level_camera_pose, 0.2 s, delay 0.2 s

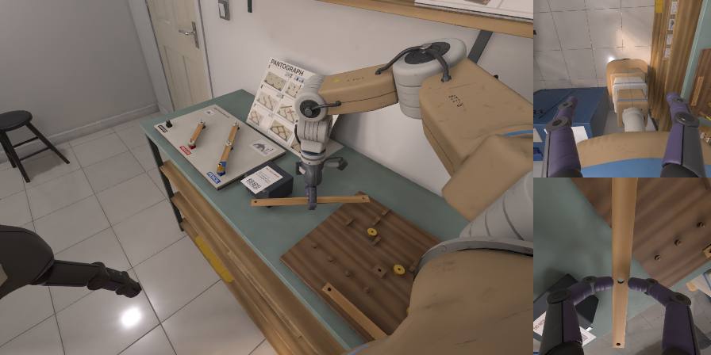R 120 544 497, 5 100 -5, -1 -5 -100, 18, tips 0 -19 130, 0 15 131. L -210 290 87, 0 100 -1, 76 0 65, 126, tips 0 75 146, 0 -74 147. Base. Head -40 42. Camera 640, 0 67 74, 100 0 0
R530636374505600495499495400018t500500500i500500500 L447573272500600499576500565126t500500500i500500500 B500500500 E500500

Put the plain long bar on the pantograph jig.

R525625379500600500494500400003t500504498i500493497
